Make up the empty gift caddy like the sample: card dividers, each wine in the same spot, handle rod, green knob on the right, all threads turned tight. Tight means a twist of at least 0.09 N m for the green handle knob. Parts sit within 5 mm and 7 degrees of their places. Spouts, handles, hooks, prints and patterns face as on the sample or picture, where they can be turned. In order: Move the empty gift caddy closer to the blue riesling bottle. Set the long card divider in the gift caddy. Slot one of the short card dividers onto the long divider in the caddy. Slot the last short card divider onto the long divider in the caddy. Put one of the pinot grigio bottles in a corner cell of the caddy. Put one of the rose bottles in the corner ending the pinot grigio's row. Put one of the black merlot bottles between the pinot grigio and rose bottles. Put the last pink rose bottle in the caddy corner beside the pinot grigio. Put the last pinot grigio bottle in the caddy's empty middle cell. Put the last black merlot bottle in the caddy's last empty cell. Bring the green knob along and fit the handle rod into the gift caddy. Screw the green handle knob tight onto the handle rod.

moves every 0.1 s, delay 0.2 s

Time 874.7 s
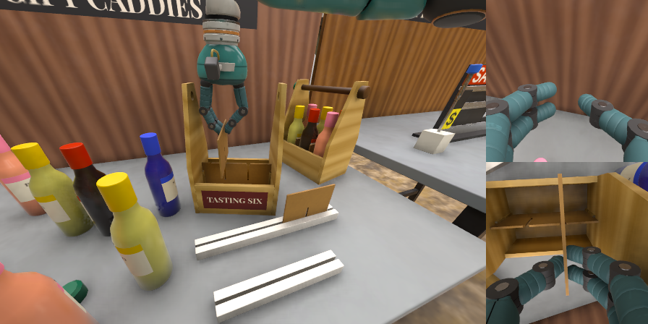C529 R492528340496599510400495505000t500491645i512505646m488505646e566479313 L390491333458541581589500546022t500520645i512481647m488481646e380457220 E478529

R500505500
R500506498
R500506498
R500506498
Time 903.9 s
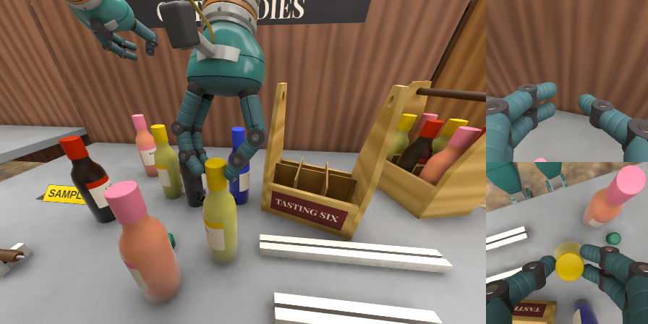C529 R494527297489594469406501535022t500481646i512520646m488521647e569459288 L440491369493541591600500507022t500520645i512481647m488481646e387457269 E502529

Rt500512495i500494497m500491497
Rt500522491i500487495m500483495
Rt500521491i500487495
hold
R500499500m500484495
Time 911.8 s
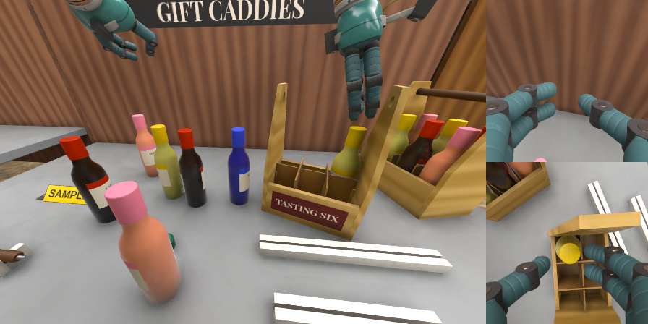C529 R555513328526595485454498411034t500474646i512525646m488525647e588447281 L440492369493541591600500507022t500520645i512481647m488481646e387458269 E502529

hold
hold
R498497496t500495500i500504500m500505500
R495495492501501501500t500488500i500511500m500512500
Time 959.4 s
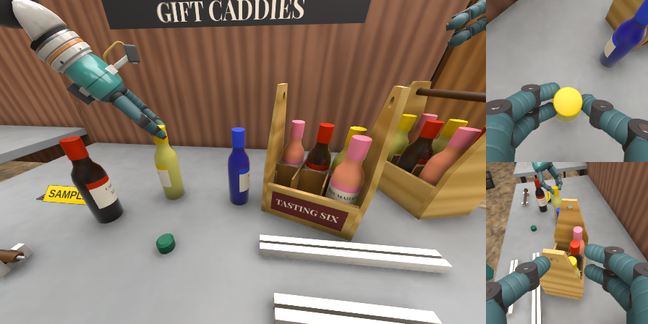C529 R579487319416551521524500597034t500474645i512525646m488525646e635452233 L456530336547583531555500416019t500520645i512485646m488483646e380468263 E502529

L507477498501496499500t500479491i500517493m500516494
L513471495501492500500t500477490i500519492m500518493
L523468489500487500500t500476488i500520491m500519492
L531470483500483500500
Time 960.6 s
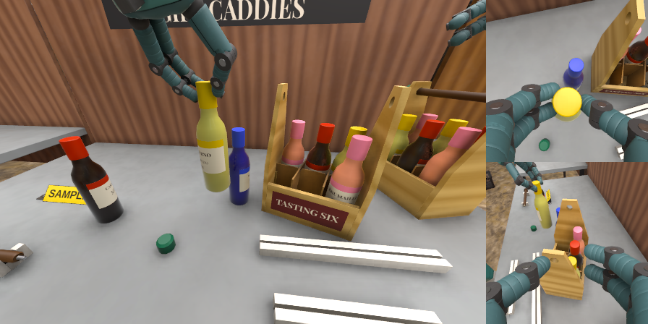C529 R579487319416551521524500597034t500474645i512525646m488525646e635452233 L493506312518582554594501467019t500520644i512485646m488483646e408454283 E502529

L543484488500479499500e570486513
L543484499500479499500e567488507
L544480510500479499500e565485499
L545480517500479500500e563478490
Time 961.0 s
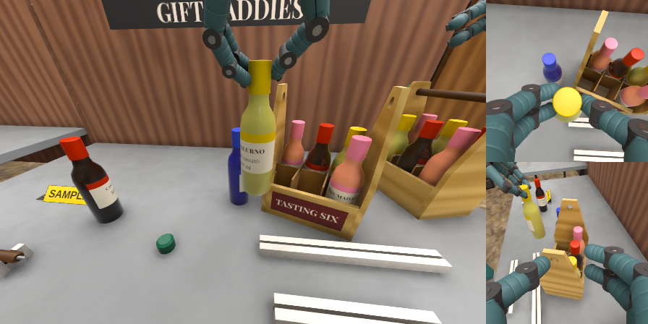C529 R579487319416551521524500597034t500474645i512525646m488525646e635452233 L514499307498582557600500503019t500520644i512485646m488483646e439448289 E502529

L544480519500480500500e562480485
L541484519500482500500e558486482
L533492517500485500500e549491482
L524496513501489500500e537497484
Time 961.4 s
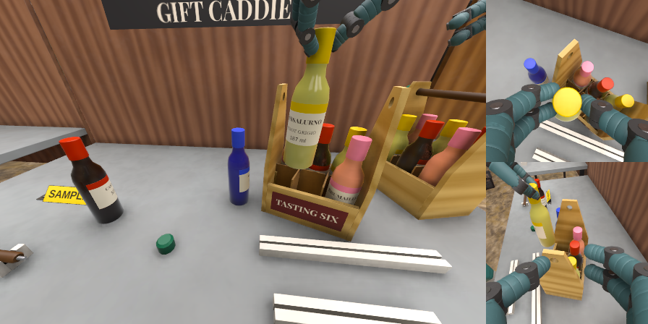C529 R579487319416551521524500597034t500474645i512525646m488525646e635452233 L530492315482582554596501530019t500520644i512485646m488483646e466441284 E502529

L513501508501493499500e521502491
L505504503
L501504501
hold
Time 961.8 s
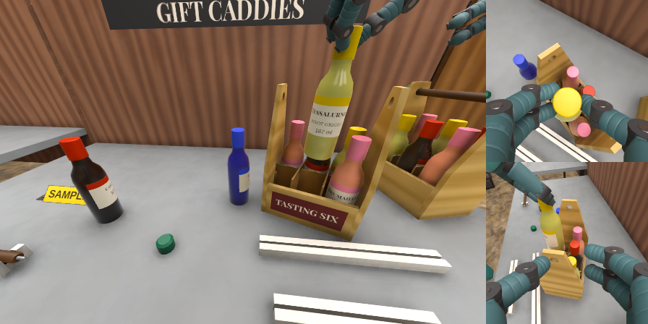C529 R579487319416550521524500597034t500474645i512525646m488525646e635452233 L537493318476582552591501541019t500520644i512485646m488483646e477441279 E502529

hold
hold
L500500500
L500502500
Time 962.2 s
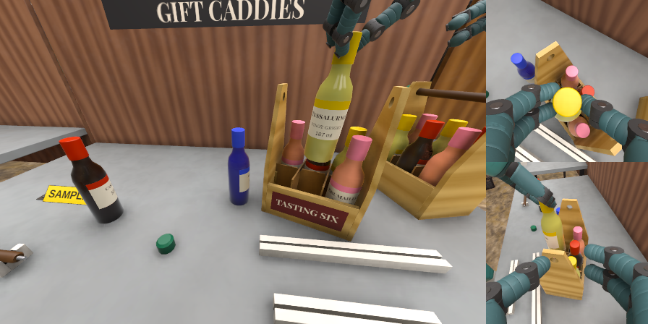C529 R579487319416550521524500597034t500474645i512525646m488525646e635452233 L537493318476582552591501540019t500520644i512485646m488483646e477441279 E502529

L500505500499500500500
L500508500
L500510501499500500500
L500511501499500500500
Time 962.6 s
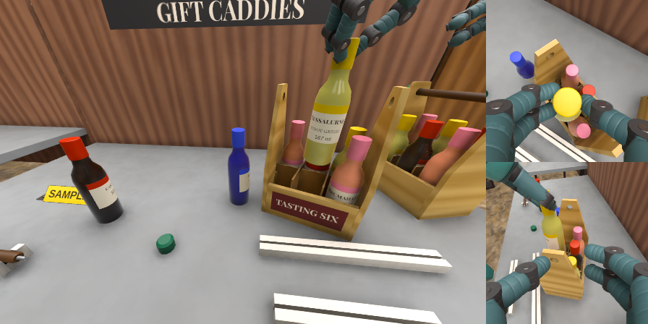C529 R579487319416551521524500597034t500474645i512525646m488525646e635452233 L537496319476583551591501540019t500520644i512485646m488483646e477443280 E502529

L499511501499500500500
L500511500499500500500
L500511500
L500512500499500500500
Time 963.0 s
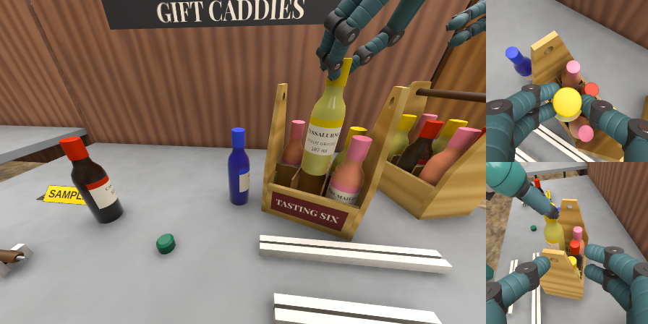C529 R579487319416551521524500597034t500474645i512525646m488525646e635452233 L537502319476583550591502540019t500520644i512485646m488483646e477446281 E502529

L500513499
L500513500
L500514500
L500516499
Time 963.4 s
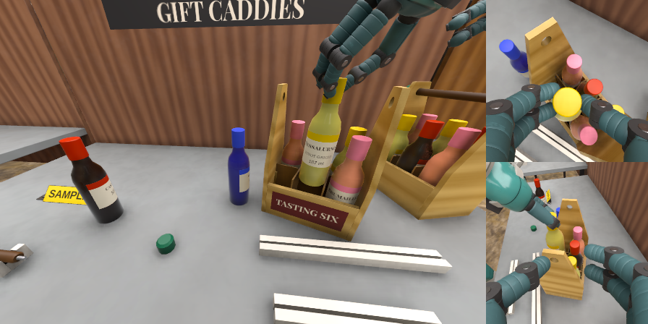C529 R579487319416551521524500597034t500474645i512525646m488525646e635452233 L537508319476584549591502540019t500520644i512485646m488483646e477449282 E502529

L500519499
L500520499
L500521499
L500521500
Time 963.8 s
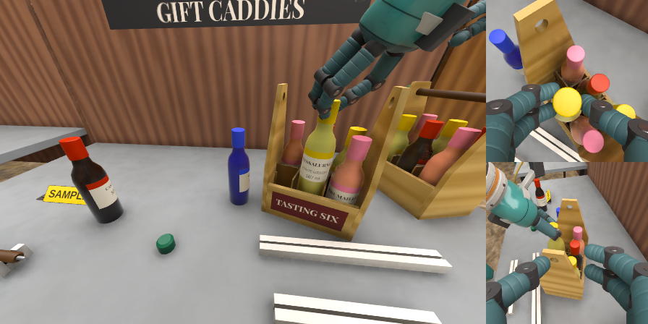C529 R579487319416551521524500597034t500474645i512525646m488525646e635452233 L537517319476584549591502540019t500520644i512485646m488483646e478454282 E502529

L500518500
L500514500
L500510500
L500507499
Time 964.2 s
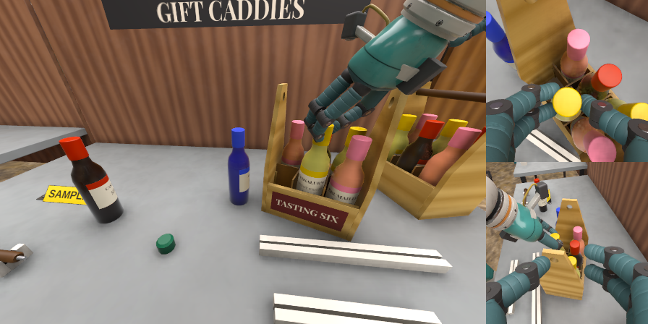C529 R579487319416551521524500597034t500474645i512525646m488525646e635452233 L537526319476584549591502540019t500520644i512485646m488483646e479459283 E502529

L500504499
L501501499
hold
hold
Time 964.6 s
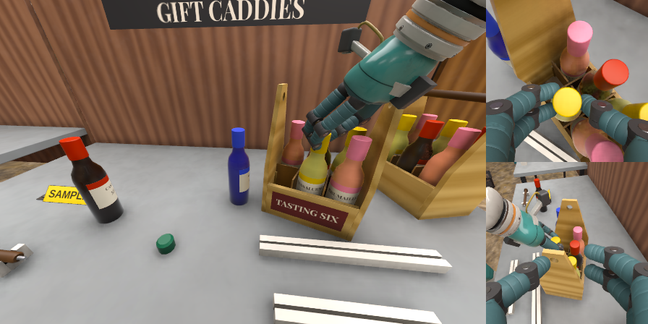C529 R579487319416551521524500597034t500474645i512525646m488525646e635452233 L537528319476584549591502541018t500519644i512485646m488483646e479460283 E502529

hold
hold
L500499500
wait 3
L500500500t500485494i500512495m500512495
Lt500497499i500502499m500502499
Lt500501500i500499500m500499500
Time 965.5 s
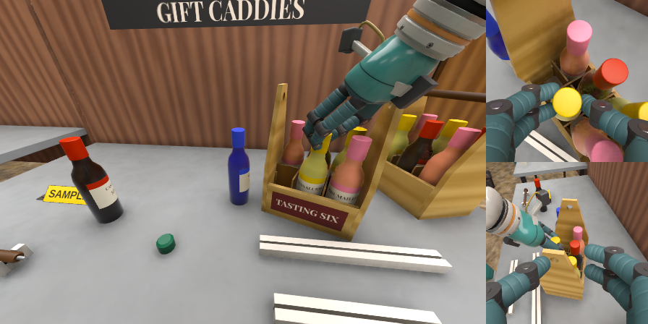C529 R579487319416551521524500597034t500474645i512525646m488525646e635452233 L537528319476584549591502540021t500521645i512483647m488482646e479460283 E502529

Lt500502500i500498500m500498500
Lt500503500i500497500m500497500
Lt500505500i500493500m500495500
Li500492500m500495500
Lt500502500i500493499
L500499500i500497499
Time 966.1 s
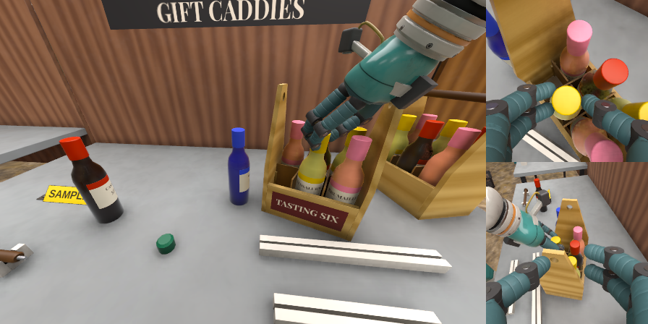C529 R579487319416551521524500597034t500474645i512525646m488525646e635452233 L537528319476584549591502540030t500525645i512478647m488478646e479460283 E502529

L500497499t500500501i500499500
L501492498i500501500
L501485497
L502480496i500501500
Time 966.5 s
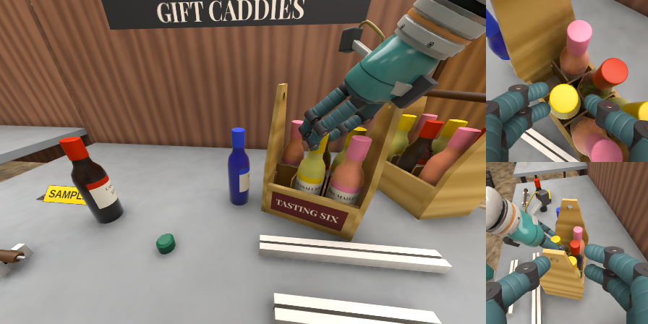C529 R579487319416551521524500597034t500474645i512525646m488525646e635452233 L537527319476584549591502540035t500526645i512474646m488475646e479459283 E502529

L502479496
L502482496
L501487497
L500492498
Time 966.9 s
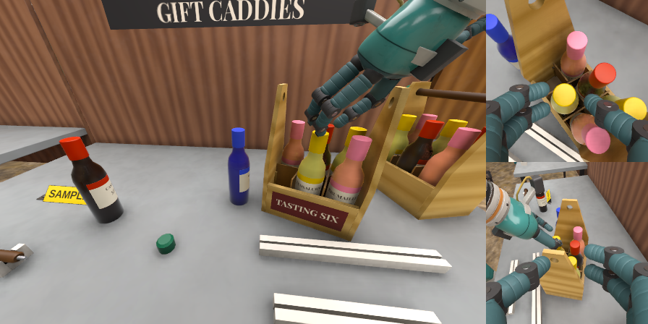C529 R579487319416550521524500597034t500474645i512525646m488525646e635452233 L538518317477584549591502540034t500526646i512474646m488475646e479454282 E502529

hold
hold
L500502501
L500505502
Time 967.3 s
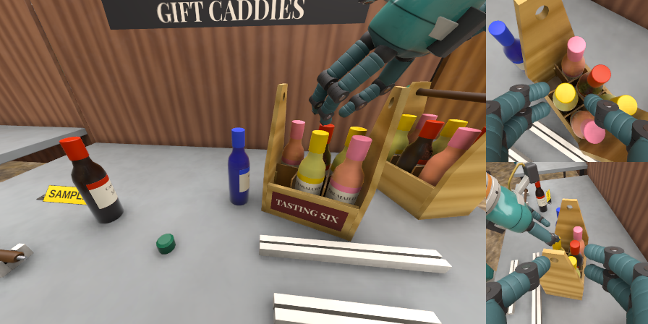C529 R579487319416551521524500597034t500474645i512525646m488525646e635452233 L538516317476584549591502540034t500526646i512475646m488475646e479453282 E502529

L500510502
L499514503
L498516504
L498517504
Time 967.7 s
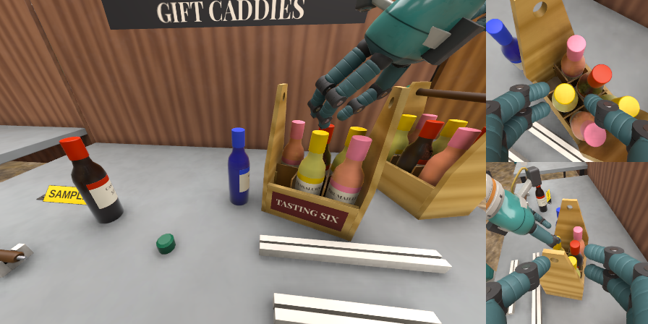C529 R579487319416551521524500597034t500474645i512525646m488525646e635452233 L538519317476584549591502540034t500526646i512475646m488475646e479455282 E502529

L499515503
L499512503
L499508502
L500505501
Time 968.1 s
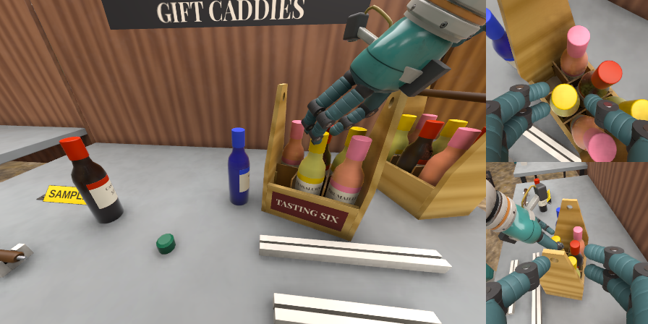C529 R579487319416551521524500597034t500474645i512525646m488525646e635452233 L537525319476584549591502540034t500526646i512475646m488475646e479459283 E502529

hold
L500501500
hold
hold
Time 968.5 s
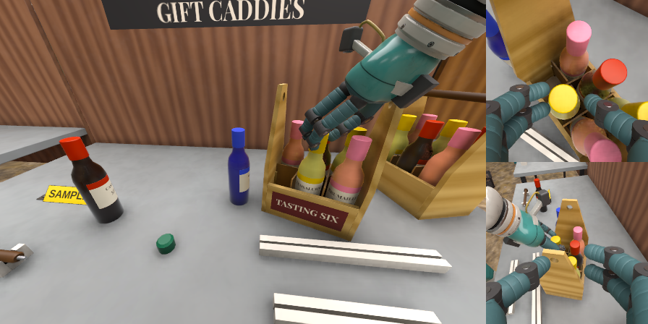C529 R579487319416551521524500597034t500474645i512525646m488525646e635452233 L537527319476584549591502540034t500526646i512475646m488475646e479460283 E502529

Lt500495500i500503500m500504500
Lt500494500i500504500m500505500
Lt500494499i500504500
Lt500494500i500504500m500505500
Lt500495500i500504500m500505500
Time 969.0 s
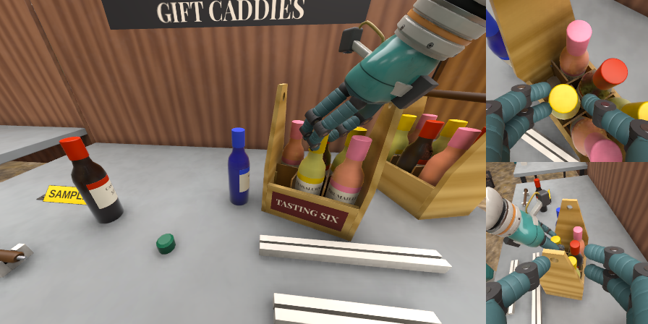C529 R579487319416551521524500597034t500474645i512525646m488525646e635452233 L537527319476584549591502540027t500522646i512477646m488479647e479460283 E502529

Lt500499500i500500501m500501500
Lt500491496i500507498m500507497
Lt500481491i500515494m500515494
Lt500475487i500521491m500521491
Li500520492
hold
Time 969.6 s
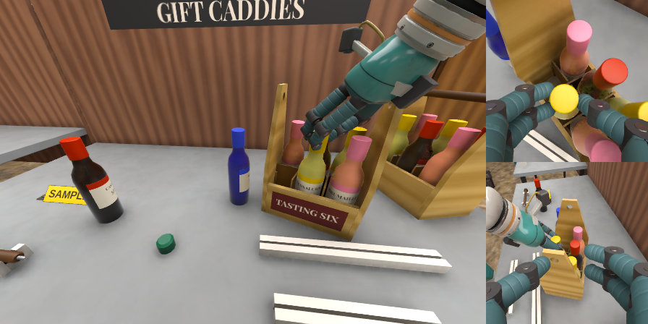C529 R579487319416551521524500597034t500474645i512525646m488525646e635452233 L537528319476584549591502540019t500516644i512480646m488482646e479460283 E502529

hold
L500499500
L500498500500502500500
L500498500500504500500
L500497500500505500500
L500497500501505500500
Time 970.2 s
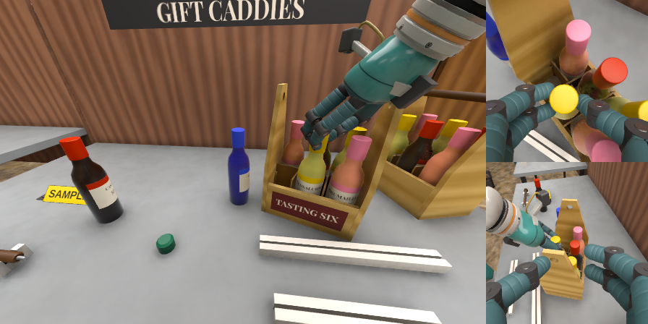C529 R579487319416550521524500597034t500474645i512525646m488525646e635452233 L537528319478584549593502538019t500516644i512480646m488482646e478460283 E502529

L500497499501505500500
L500499500500504500500
L500501500
L500502500500501500500
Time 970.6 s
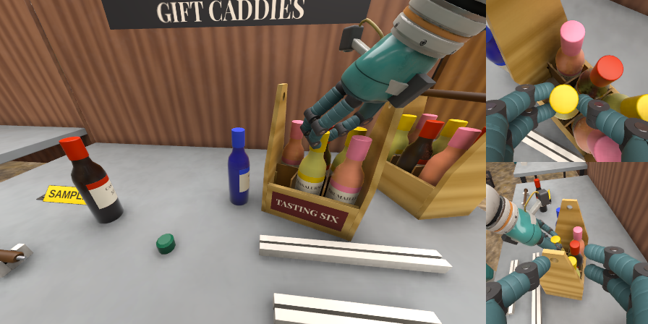C529 R579487319416550521524500597034t500474645i512525646m488525646e635452232 L537527319482584551595502531019t500516644i512480646m488482646e476459284 E502529

L500501499
hold
hold
L500501500
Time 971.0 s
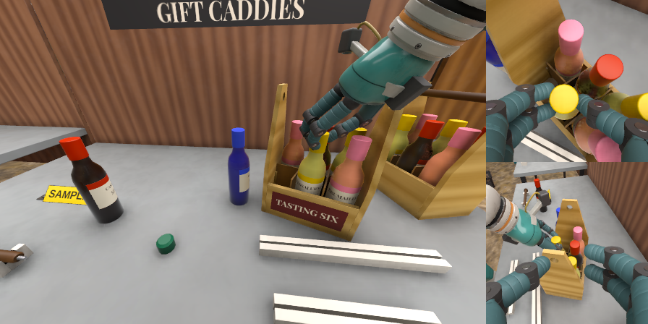C529 R579487319416551521524500597034t500474645i512525646m488525646e635452233 L537528319482584551595502530019t500516644i512480646m488482646e476459284 E502529

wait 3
Lt500488495i500511497m500510497
Lt500501500i500501500m500501500
Lt500501500i500499500m500499500
Lt500502500i500497500m500497500
Lt500503500i500496500m500496500
Lt500503500i500496500m500496500
Lt500504500i500498500
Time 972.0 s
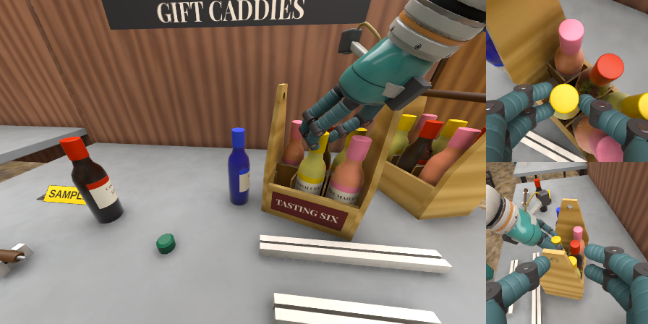C529 R579487319416551521524500597034t500474645i512525646m488525646e635452233 L537528319482584551595502530025t500520645i512477646m488479646e476459284 E502529

Lt500504500i500501500
L500498500i500501500m500499500
L500495499
L501489498t500501500
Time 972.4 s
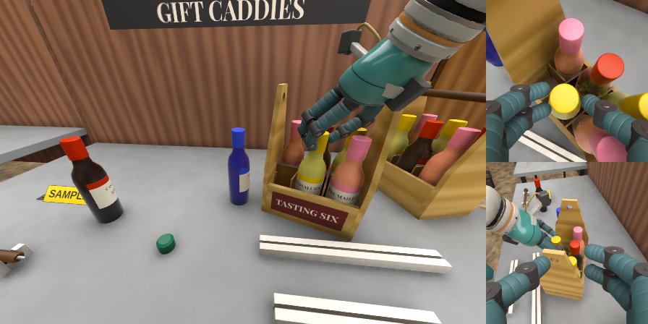C529 R579487319416551521524500597034t500474645i512525646m488525646e635452233 L537528319482584551595502530032t500524645i512476646m488476646e476459284 E502529

L502483496i500499500m500499500
L502479495
L502479496
L501483497
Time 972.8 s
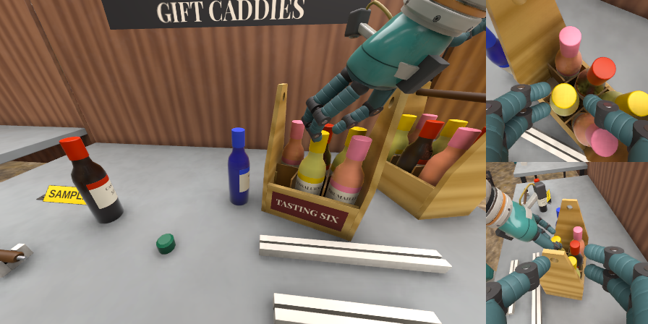C529 R579487319416550521524500597034t500474645i512525646m488525646e635452233 L538521318482584551595502530033t500525645i512475646m488475646e476455284 E502529

L501488498
L501494499
L500498499
hold
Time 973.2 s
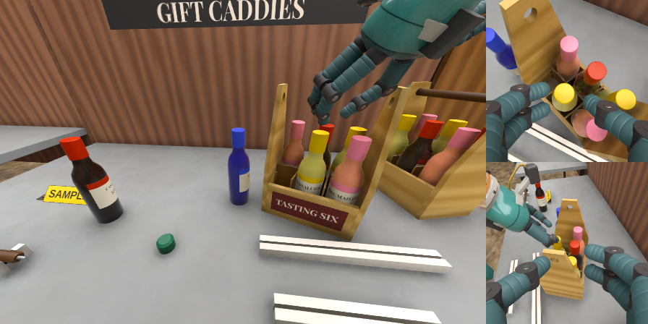C529 R579487319416550521524500597034t500474645i512525646m488525646e635452233 L538515317482584551595502530033t500525645i512475646m488475646e476452283 E502529

hold
L497500500500497500500t500506500i500495500m500495500
L492500498500494500500t500512500i500489500m500488500
L485500496499488499500
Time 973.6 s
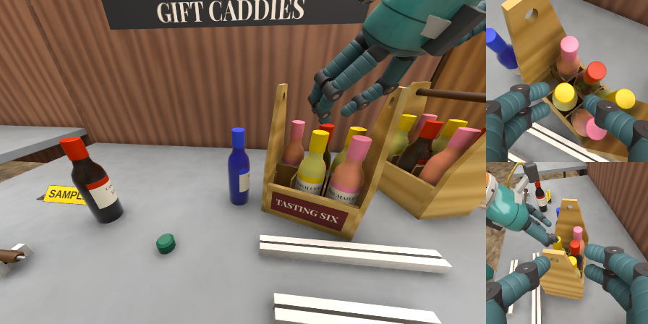C529 R579487319416551521524500597034t500474645i512525646m488525646e635452233 L538515317481584551595502532036t500527645i512474646m488474646e476452283 E502529

L478500494499482499500
L472500492499476499500
L468500491499473498500e488495504
L467499490501472495500e481489504
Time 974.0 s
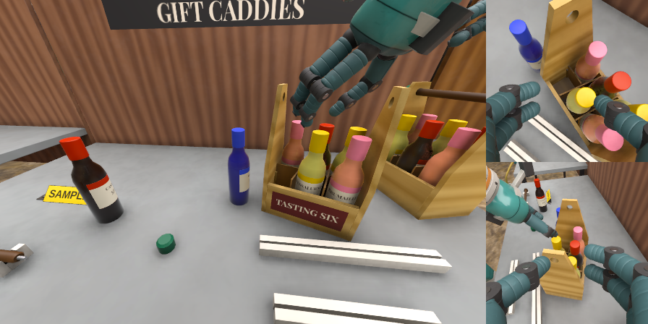C529 R579487319416550521524500597034t500474645i512525646m488525646e635452233 L527515313468585542580501560056t500537645i512464646m488464646e473452284 E502529

L466499490503472492500e474490506
L465499490504472489500
L465501490504472488500
L466500493504472487500
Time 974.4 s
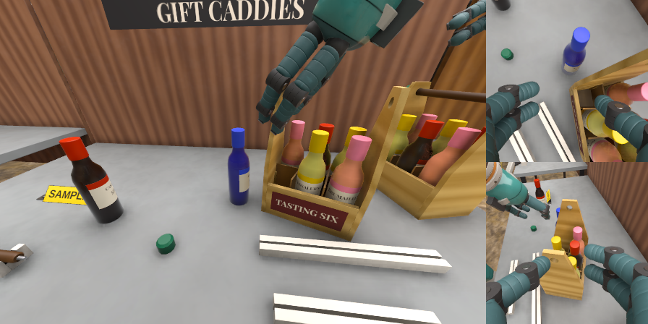C529 R579487319416550521524500597034t500474645i512525646m488525646e635452233 L513515309464588532553490584056t500537645i512464646m488464646e461448287 E502529

L467500496504472487500
L469501503503472489500
L471501511502473490500
L472502519500473492500
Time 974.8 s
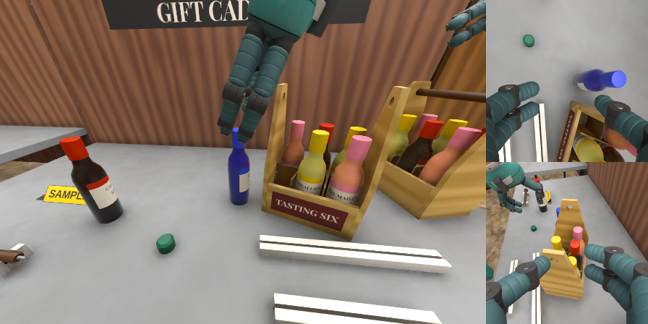C529 R579487319416550521524500597034t500474645i512525646m488525646e635452233 L499515308469592524510479597056t500537645i512464646m488464646e443448289 E502529

L473502524499473493500
L474503525499473493500
L473502524499473493500
L472502521499474493500
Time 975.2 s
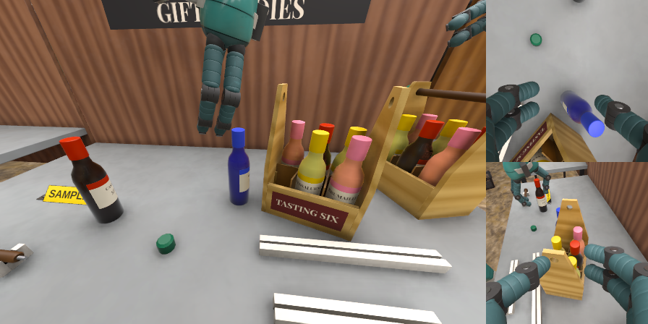C529 R579487319416550521524500597034t500474645i512525646m488525646e635452233 L487517317473596511468480593056t500537645i512464646m488464646e431451289 E502529

L471503518500474493500
L470503514500473493500
L470502510500473493500
L470501507501474493500
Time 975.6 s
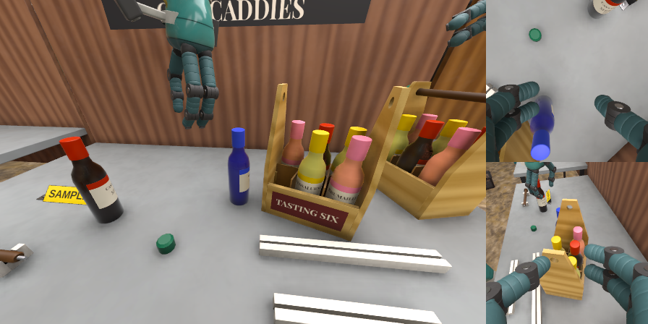C529 R579487319416550521524500597034t500474645i512525646m488525646e635452233 L474518324482598501432487572056t500537645i512464646m488464646e420454287 E502529

L470500505501474493500
L471498504500474494500
L471496504499473494500
L470496504495473495500
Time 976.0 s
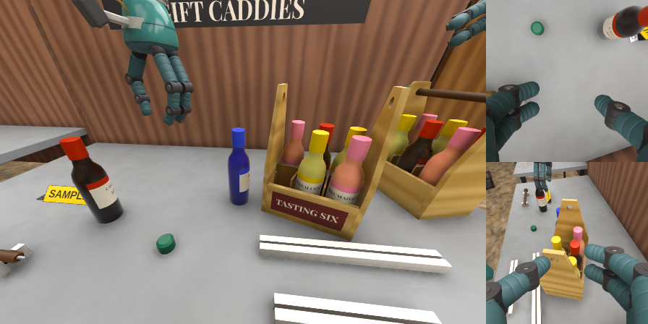C529 R579487319416550521524500597034t500474645i512525646m488525646e635452233 L461518327492600496408495538056t500537645i512464646m488464646e407455283 E502529

L468496502491473496500
L467495501489473497500
L466495500487473497500
L466496497486473497500
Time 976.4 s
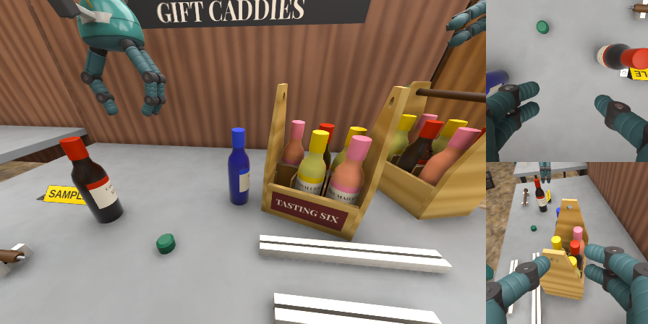C529 R579487319416550521524500597034t500474645i512525646m488525646e635452233 L447516328503599484400502497056t500537645i512464646m488464646e400455279 E502529

L465496494487472498500
L466498491490473500500
L469500490494475500500
L475504491498479500500
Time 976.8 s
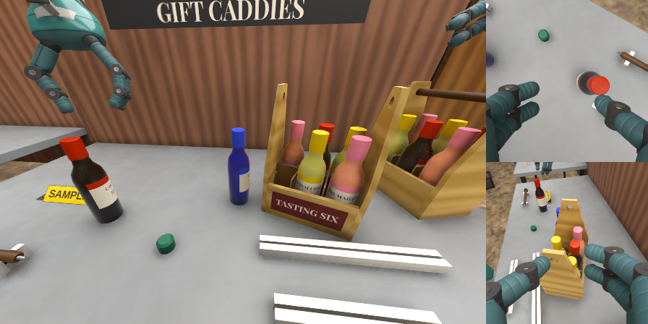C529 R579487319416550521524500597034t500474645i512525646m488525646e635452233 L433514325516594470410501456056t500537645i512464646m488464646e393457274 E502529

L483507492500484501500e483496483
L491509494500491501500
L497508497500496500500
L500506499
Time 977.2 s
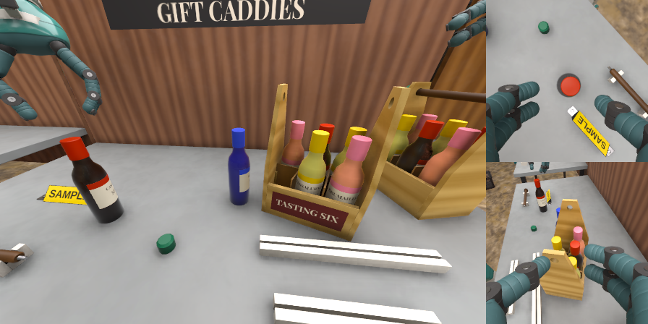C529 R579487319416550521524500597034t500474645i512525646m488525646e635452233 L425517321523594473424500435056t500537645i512464646m488464646e386456268 E502529

hold
hold
L501506498t500496500i500504500m500504500
L502513497i500505500
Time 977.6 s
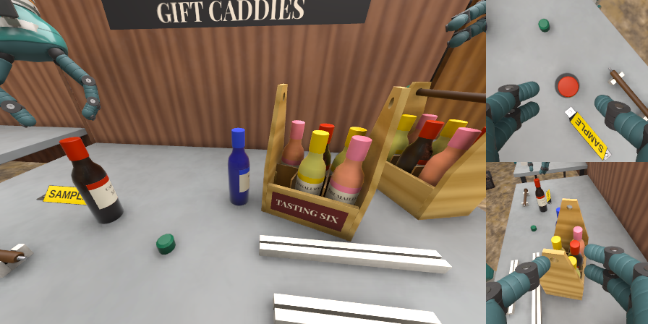C529 R579487319416551521524500597034t500474645i512525646m488525646e635452233 L425518321523593473425500434056t500537645i512464646m488464646e385457267 E502529

L502519495500501501500t500496500i500505500m500505500
L503522495t500496500i500505500m500504500
L504519496t500496500i500505500m500504500
L503513497t500496500i500505500m500504500
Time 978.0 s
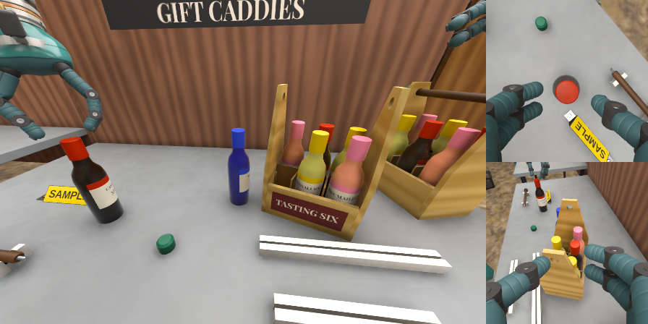C529 R579487319416551521524500597034t500474645i512525646m488525646e635452233 L426526319522594473424499435047t500533645i512469646m488468646e384459267 E502529

Lt500496500i500505500m500504500
L500502500t500496500i500505500m500504500
Lt500496500i500505500m500504500
Lt500496500i500505500m500504500
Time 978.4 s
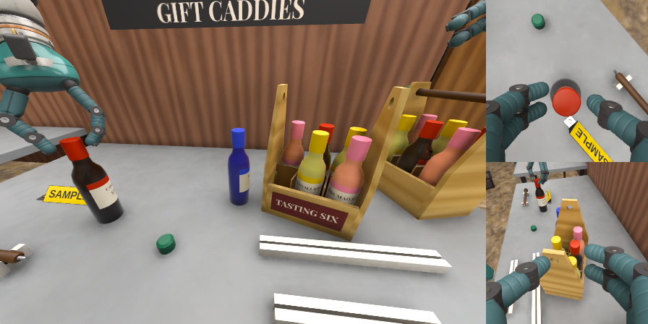C529 R579487319416550521524500597034t500474645i512525646m488525646e635452233 L426529319522594473424499435037t500528645i512475646m488473646e384461267 E502529

Lt500496500i500505500m500504500
Lt500496500i500505500m500504500
Lt500496500i500505500m500504500
Li500505500m500504500
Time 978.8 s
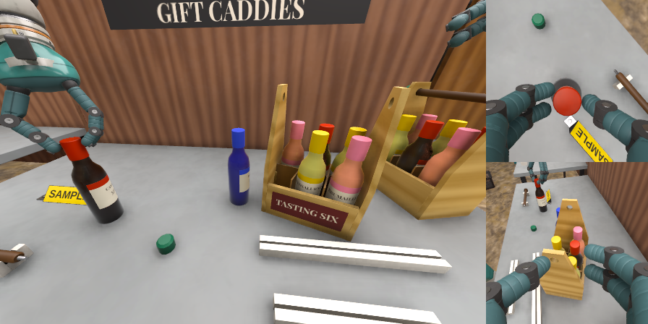C529 R579487319416551521524500597034t500474645i512525646m488525646e635452233 L426529319522594473424499435025t500522645i512482647m488478646e384461267 E502529

Lt500501501i500499500m500504501
Li500499500m500504501
Lt500501500m500504500
Lm500506500
Lt500495499i500504499m500504499
L500500499t500487495i500510496m500509496
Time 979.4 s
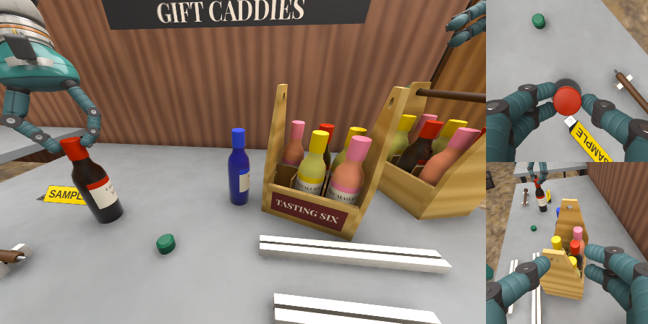C529 R579487319416550521524500597034t500474645i512525646m488525646e635452233 L426529319522594473424499435023t500523646i512481647m488484647e384461267 E502529

Lt500486496i500510497m500509496
Lt500486495i500511496m500512495
Lt500484494i500512496m500513495
Lt500483493i500514495m500514494
Lt500482493m500515494
L500499500
L500494500
L500488500500501500500
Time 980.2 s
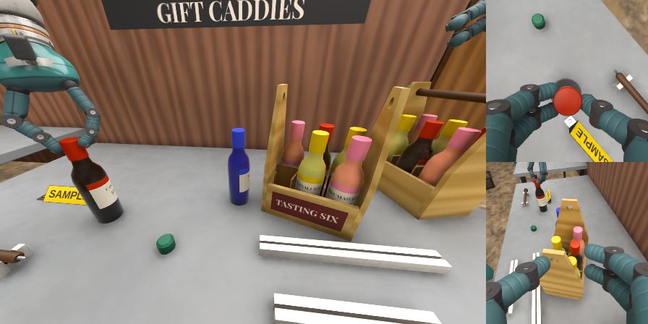C529 R579487319416551521524500597034t500474645i512525646m488525646e635452233 L426529318522594473424499435019t500520645i512484646m488485646e384461267 E502529

L501478501501506500500t500481492i500515494m500515494
L501470501500511500500t500479491i500517493m500517493
L501467501500518500500t500476489i500519492m500519492
L501468500501523500500t500475488i500520491m500520491
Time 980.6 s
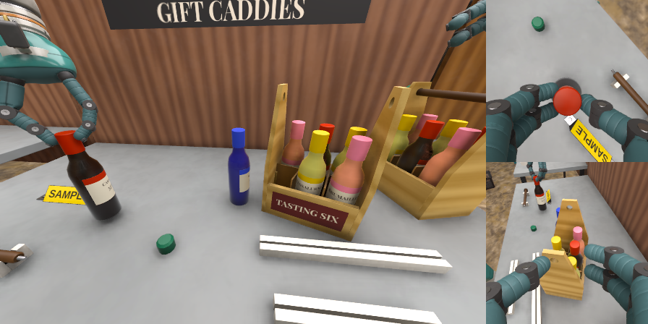C529 R579487319416551521524500597034t500474645i512525646m488525646e635452232 L427523319520594472420500440018t500520645i512484646m488485646e385458267 E502529

L501469500504526501500
L501470499507528502500
L504471498509529503500
L508473498509528503500
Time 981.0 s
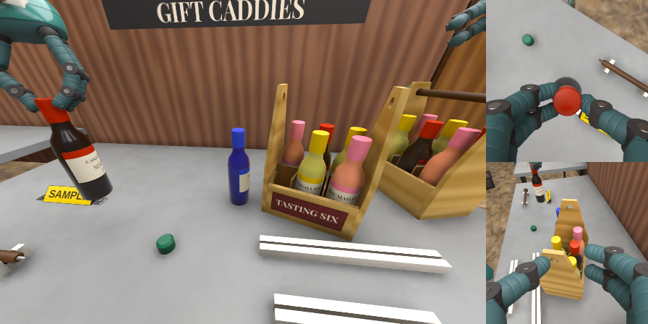C529 R579487319416551521524500597034t500474645i512525646m488525646e635452232 L427509319509595471404501472018t500519645i512484646m488485646e388452269 E502529

L517478497508528503500
L526484495508528503500
L536490493506528503500
L544493492504528503500
